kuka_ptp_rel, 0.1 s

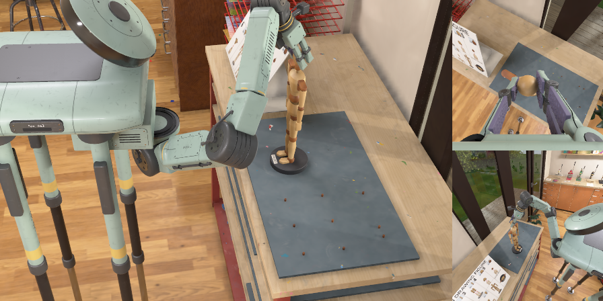R joints 54 121 -40 96 -61 102 29, 615 104 390, 40 30 -87, 60 -80 1, 32. Torso joints 618. Base. Camera 353 -1294 1293, 4 75 -66, 100 -4 1

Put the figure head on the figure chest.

GRIP(20.5)
